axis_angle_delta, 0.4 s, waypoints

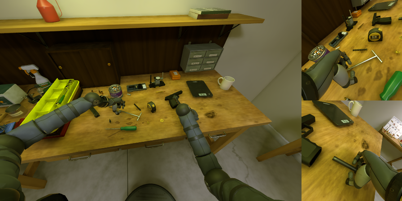R 563 -219 -4, 13 6 -99, 42 -91 0, 16, tips 17 26 106, 17 69 108, 5 44 73, -10 40 66, -21 39 60. L 567 222 49, -8 -25 -96, -95 30 0, 12, tips 17 -28 106, 17 -66 108, 7 -43 74, -10 -40 66, -21 -39 60. Head 3 46. Camera 130 5 614, 69 4 -72, 5 -100 0

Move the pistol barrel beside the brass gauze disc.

right position: 0.0 0.0 -0.3; rotation: -0.98 0.18 -0.02 0.4; gripper: 0.7; thumb: 0.0 0.5 0.0; index: 0.0 -0.8 0.0; middle: 0.0 0.0 0.1; ring: 0.0 0.0 0.0; little: 0.0 0.0 0.0
left position: 1.8 0.1 -2.5; gripper: 1.2; thumb: 0.0 0.0 0.0; index: 0.0 -0.1 0.0; middle: 0.0 0.0 0.0; ring: 0.0 0.0 -0.1; little: 0.0 -0.1 0.0
